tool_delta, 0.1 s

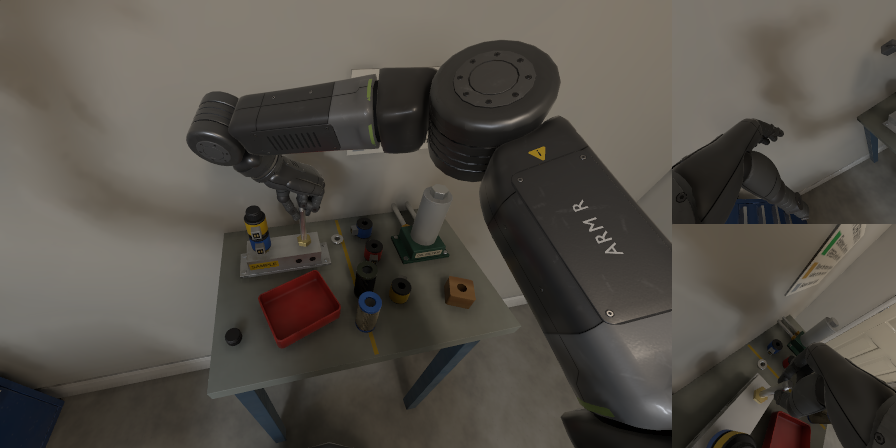R -57 363 399, 0 100 0, 89 0 45, 1, tips 13 36 124, 16 58 125, 7 45 63, -10 43 56, -22 42 51. L -447 117 241, 0 100 0, 21 0 -98, 96, tips 15 12 123, 21 -106 124, 4 -106 125, -13 -107 122, -28 -104 102. Base. Head -12 38. Camera 1305, 2 70 71, 100 -3 0

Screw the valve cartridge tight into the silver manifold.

R500500499500500475499t501502500i500498500m500500501r500500500l501499501 L500500500500500500500 B500500500
